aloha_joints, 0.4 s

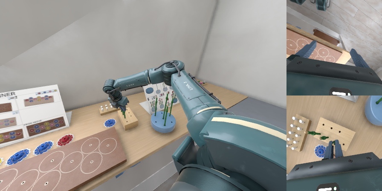R joints 107 39 -120 86 -96 81 114, 553 -307 131, 14 -34 -93, -93 -37 -1, 7. L joints 129 78 -112 124 -75 99 -134, 338 331 235, 0 0 -100, 0 100 0, 110. Torso joints 370. Base. Head -43 30. Camera 96 -61 523, 64 -59 -50, -68 -73 0
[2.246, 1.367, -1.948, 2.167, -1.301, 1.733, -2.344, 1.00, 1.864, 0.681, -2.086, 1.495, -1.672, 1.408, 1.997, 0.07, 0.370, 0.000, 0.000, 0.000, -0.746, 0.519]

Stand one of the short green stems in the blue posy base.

[2.246, 1.368, -1.947, 2.167, -1.301, 1.733, -2.344, 1.00, 1.883, 0.685, -2.077, 1.498, -1.662, 1.429, 1.988, 0.00, 0.370, 0.000, 0.000, 0.000, -0.745, 0.520]
